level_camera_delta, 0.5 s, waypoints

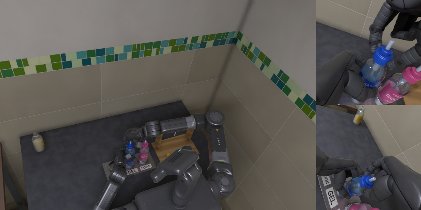R 16 1197 845, 0 100 -1, -88 1 47, 25, tips 15 28 124, 23 68 125, 5 67 124, -10 41 57, -22 41 52. L 16 1281 847, 60 56 58, 70 -2 -71, 47, tips 15 -14 124, 24 -75 126, 6 -77 126, -10 -43 56, -22 -41 51. Base. Camera 1382, 10 71 69, 99 -13 0

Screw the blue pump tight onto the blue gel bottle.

R499501502501618499485t504537484i498481494m500482493r500501499l500500500 L500500500500500500485t502465491i498518496m499517495r500500500l501501501 B500500500
